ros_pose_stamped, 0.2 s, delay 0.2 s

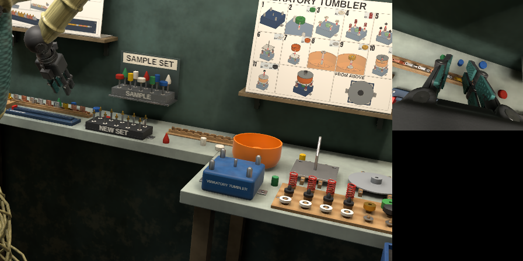R 415 306 93, 45 47 -76, 71 -70 -2, 34. Camera -31 -1448 520, 47 83 -30, 88 -47 8
pose: {position: {x: 0.4155, y: 0.3061, z: 0.0932}, orientation: {x: -0.867, y: -0.357, z: -0.317, w: 0.141}}
gripper: {position: 0.0338}

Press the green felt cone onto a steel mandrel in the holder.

pose: {position: {x: 0.3988, y: 0.3565, z: 0.0782}, orientation: {x: -0.887, y: -0.350, z: -0.280, w: 0.110}}
